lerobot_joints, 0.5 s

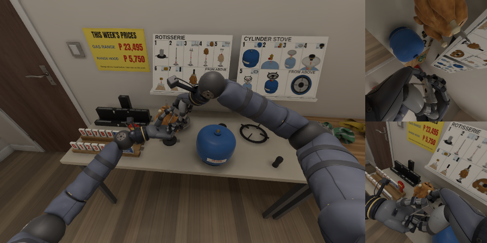R joints 73 37 -60 109 59 -80 70, 561 -65 317, -4 36 -93, 100 4 -3, 47, tips 15 15 125, 24 77 125, 7 77 125, -10 40 66, -21 39 59. L joints 38 21 -43 91 117 -38 108, 565 -70 332, 13 -74 66, -15 65 75, 67, tips 15 -7 124, 24 -88 125, 7 -89 125, -10 -42 56, -22 -41 51. Torso joints 710. Base. Head -10 41. Camera 133 -15 670, 74 -13 -66, -17 -98 0
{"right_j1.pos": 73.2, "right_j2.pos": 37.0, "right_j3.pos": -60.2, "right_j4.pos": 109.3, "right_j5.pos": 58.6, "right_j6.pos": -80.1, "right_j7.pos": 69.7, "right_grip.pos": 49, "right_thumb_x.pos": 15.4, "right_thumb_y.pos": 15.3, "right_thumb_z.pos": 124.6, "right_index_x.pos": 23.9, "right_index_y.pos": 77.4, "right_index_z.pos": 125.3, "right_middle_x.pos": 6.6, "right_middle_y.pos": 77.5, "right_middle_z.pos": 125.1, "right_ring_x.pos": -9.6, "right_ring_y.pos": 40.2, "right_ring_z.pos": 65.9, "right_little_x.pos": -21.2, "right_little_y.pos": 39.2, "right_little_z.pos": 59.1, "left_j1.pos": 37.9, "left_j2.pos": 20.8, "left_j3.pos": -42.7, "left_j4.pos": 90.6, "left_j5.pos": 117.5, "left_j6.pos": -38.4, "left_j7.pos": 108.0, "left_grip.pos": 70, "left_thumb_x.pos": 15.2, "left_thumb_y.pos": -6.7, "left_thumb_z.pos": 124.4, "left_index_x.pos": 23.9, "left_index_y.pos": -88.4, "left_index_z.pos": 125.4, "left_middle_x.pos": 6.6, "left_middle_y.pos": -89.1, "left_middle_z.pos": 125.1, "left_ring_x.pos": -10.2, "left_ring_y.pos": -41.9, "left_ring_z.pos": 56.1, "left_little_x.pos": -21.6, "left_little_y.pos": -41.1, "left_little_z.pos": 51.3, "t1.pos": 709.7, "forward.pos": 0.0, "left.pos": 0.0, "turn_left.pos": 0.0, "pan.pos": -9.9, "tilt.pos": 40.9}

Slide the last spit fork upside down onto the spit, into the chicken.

{"right_j1.pos": 76.7, "right_j2.pos": 37.5, "right_j3.pos": -57.5, "right_j4.pos": 107.4, "right_j5.pos": 63.0, "right_j6.pos": -82.9, "right_j7.pos": 67.2, "right_grip.pos": 52, "right_thumb_x.pos": 15.3, "right_thumb_y.pos": 14.3, "right_thumb_z.pos": 124.6, "right_index_x.pos": 24.0, "right_index_y.pos": 78.6, "right_index_z.pos": 125.2, "right_middle_x.pos": 6.6, "right_middle_y.pos": 78.7, "right_middle_z.pos": 125.1, "right_ring_x.pos": -9.6, "right_ring_y.pos": 40.3, "right_ring_z.pos": 66.1, "right_little_x.pos": -20.9, "right_little_y.pos": 39.2, "right_little_z.pos": 59.2, "left_j1.pos": 37.9, "left_j2.pos": 20.8, "left_j3.pos": -42.7, "left_j4.pos": 90.7, "left_j5.pos": 117.4, "left_j6.pos": -38.3, "left_j7.pos": 108.0, "left_grip.pos": 54, "left_thumb_x.pos": 16.3, "left_thumb_y.pos": -24.2, "left_thumb_z.pos": 123.2, "left_index_x.pos": 23.2, "left_index_y.pos": -78.5, "left_index_z.pos": 125.4, "left_middle_x.pos": 6.3, "left_middle_y.pos": -79.6, "left_middle_z.pos": 124.3, "left_ring_x.pos": -10.4, "left_ring_y.pos": -42.1, "left_ring_z.pos": 55.7, "left_little_x.pos": -20.8, "left_little_y.pos": -40.3, "left_little_z.pos": 52.1, "t1.pos": 709.8, "forward.pos": 0.0, "left.pos": 0.0, "turn_left.pos": 0.0, "pan.pos": -10.0, "tilt.pos": 40.9}
